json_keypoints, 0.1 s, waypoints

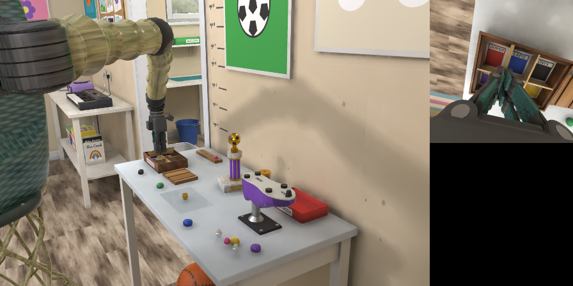R 910 135 824, 0 -1 -100, -55 -83 0, 3. Base. Camera -407 -877 1344, 84 46 -29, 48 -88 -3
{"arm": {"points": [909.5, 135.7, 944.4, 916.5, 144.5, 824.3, 903.7, 125.2, 824.4]}, "base": [0.0, 0.0, 0.000]}

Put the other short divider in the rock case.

{"arm": {"points": [909.6, 135.3, 933.2, 915.8, 142.8, 813.2, 904.8, 126.1, 813.2]}, "base": [-0.2, 0.0, 0.000]}
